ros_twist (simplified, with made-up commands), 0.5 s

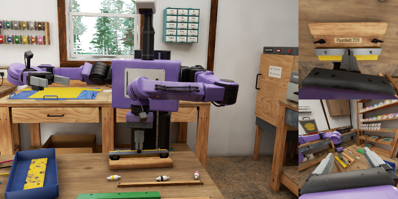R 481 -266 274, 32 95 -7, 95 -31 5, 94. L 479 50 54, 0 0 -100, 13 -99 0, 3. Camera 1385 232 413, -97 -16 -20, -17 99 2

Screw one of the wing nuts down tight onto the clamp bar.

right_twist: {linear: {x: 0.000, y: 0.000, z: 0.000}, angular: {x: 0.00, y: 0.00, z: 0.00}}
right_gripper: {position: 0.094}
left_twist: {linear: {x: 0.000, y: 0.002, z: -0.021}, angular: {x: 0.01, y: -0.01, z: -0.58}}
left_gripper: {position: 0.000}
